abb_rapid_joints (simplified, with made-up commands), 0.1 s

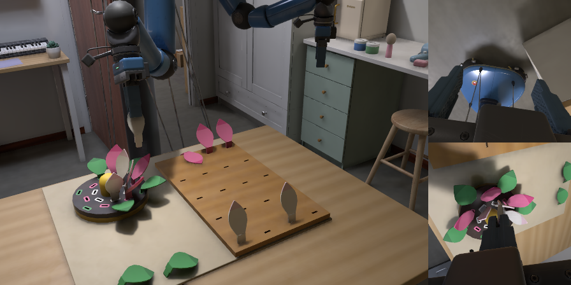R joints 90 4 128 10 -111 -125, 119 -618 203, 17 -35 -92, 62 -69 37, 3. L joints -22 32 82 0 -113 21, 571 22 160, 0 0 -100, 0 -100 0, 94. Torso joints 717. Base. Camera 488 -1477 581, -18 87 -45, 98 19 -3
T_ROB_R: MoveAbsJ [89.7,4.5,128.0,10.3,-111.4,-125.2], v10, fine, tool0;
T_ROB_R: g_MoveTo 2.9;
T_ROB_L: MoveAbsJ [-21.5,31.6,81.8,-0.1,-113.4,21.5], v10, fine, tool0;
T_ROB_L: g_MoveTo 94.0;
Set_torso [716.6];
Set_base [0.0,0.0,0.0];

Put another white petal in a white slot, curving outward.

T_ROB_R: MoveAbsJ [96.9,8.4,120.1,10.4,-110.6,-132.4], v400, fine, tool0;
T_ROB_R: g_MoveTo 4.1;
T_ROB_L: MoveAbsJ [-21.6,31.7,81.8,-0.1,-113.4,21.5], v10, fine, tool0;
Set_base [-0.1,-0.1,0.0];
